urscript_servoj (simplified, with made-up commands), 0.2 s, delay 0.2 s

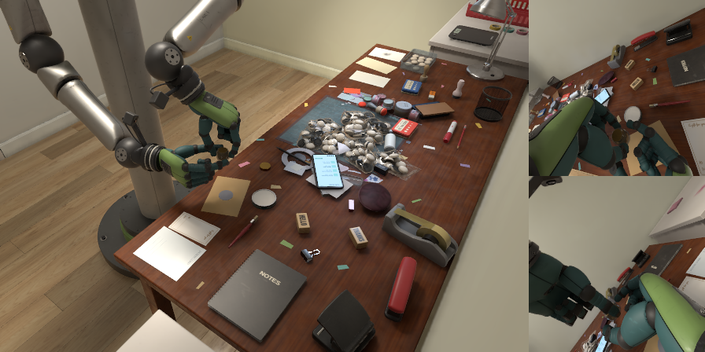R joints 9 1 -16 55 152 -34 -60, 574 -18 122, 38 92 6, 93 -38 1, 27, tips 15 18 124, 15 76 126, 7 44 74, -10 40 66, -21 40 59. L joints 61 1 -95 64 32 -89 118, 579 -13 133, 0 -1 -100, -71 -70 0, 13, tips 15 -27 124, 16 -66 125, 6 -45 63, -10 -43 56, -22 -42 51. Camera 1168 -361 648, -59 47 -65, 62 79 0
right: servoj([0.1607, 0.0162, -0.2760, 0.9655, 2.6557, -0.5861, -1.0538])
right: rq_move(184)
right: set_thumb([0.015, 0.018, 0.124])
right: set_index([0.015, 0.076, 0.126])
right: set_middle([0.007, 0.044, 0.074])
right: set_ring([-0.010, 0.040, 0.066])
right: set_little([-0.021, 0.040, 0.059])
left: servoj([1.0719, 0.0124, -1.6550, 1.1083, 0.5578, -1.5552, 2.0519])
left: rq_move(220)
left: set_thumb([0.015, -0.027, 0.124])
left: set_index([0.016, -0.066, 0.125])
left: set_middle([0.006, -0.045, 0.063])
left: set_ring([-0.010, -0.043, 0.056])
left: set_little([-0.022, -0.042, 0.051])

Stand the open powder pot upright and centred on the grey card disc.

right: servoj([0.1135, 0.0457, -0.2288, 1.0292, 2.5762, -0.6008, -0.9707])
right: set_little([-0.021, 0.039, 0.060])
left: rq_move(255)
left: set_thumb([0.016, -0.039, 0.120])
left: set_index([0.017, -0.054, 0.122])
left: set_ring([-0.011, -0.043, 0.055])
